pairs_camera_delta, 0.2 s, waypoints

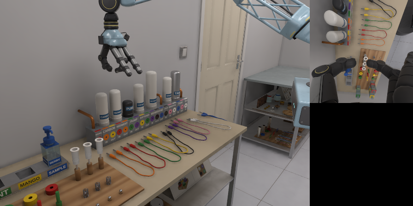R -179 -138 1028, 0 94 33, 78 21 -59, 26, tips 0 -26 158, 30 125 157, 0 23 160, -30 125 157. Base. Camera 1415, 0 -95 -33

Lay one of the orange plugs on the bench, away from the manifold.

position x=+0 y=+43 z=+15 rotation rx=-0.2 ry=+0.3 rz=-0.1 grip=-1 thumb thumb_x=+0 thumb_y=+0 thumb_z=+0 index index_x=+0 index_y=-1 index_z=+1 middle middle_x=+0 middle_y=+0 middle_z=+0 ring ring_x=+0 ring_y=-1 ring_z=+1 | base forward=+0 left=+0 turn_left=-0.1
